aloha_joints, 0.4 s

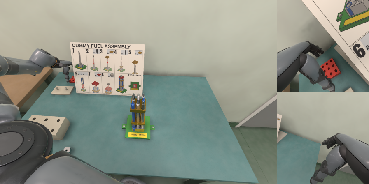R joints 7 126 22 112 132 -60 29, 502 -258 430, -5 26 -97, 99 17 0, 96, tips 17 -13 122, 29 106 123, 6 107 125, -18 107 121. L joints 68 91 -122 56 2 27 118, 538 684 49, 0 -2 -100, -98 -22 0, 96, tips 16 10 123, 29 -103 124, 6 -103 124, -13 -40 67. Torso joints 569. Base. Head 22 47. Camera 123 30 563, 63 26 -74, 38 -93 0
[1.189, 1.590, -2.135, 0.985, 0.030, 0.471, 2.059, 1.00, 0.016, 0.010, 0.123, 0.029, -0.103, 0.124, 0.006, -0.103, 0.124, -0.013, -0.040, 0.067, 0.128, 2.194, 0.381, 1.949, 2.298, -1.054, 0.502, 1.00, 0.017, -0.013, 0.122, 0.029, 0.106, 0.123, 0.006, 0.107, 0.125, -0.018, 0.107, 0.121, 0.569, 0.000, 0.000, 0.000, 0.387, 0.828]

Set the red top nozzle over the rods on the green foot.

[1.112, 1.551, -2.092, 0.963, 0.100, 0.449, 1.999, 0.74, 0.017, -0.006, 0.123, 0.028, -0.089, 0.125, 0.006, -0.090, 0.124, -0.013, -0.041, 0.066, 0.125, 2.196, 0.382, 1.948, 2.300, -1.053, 0.501, 1.00, 0.017, -0.013, 0.122, 0.029, 0.106, 0.124, 0.006, 0.107, 0.125, -0.018, 0.107, 0.121, 0.569, 0.000, 0.000, 0.000, 0.385, 0.828]
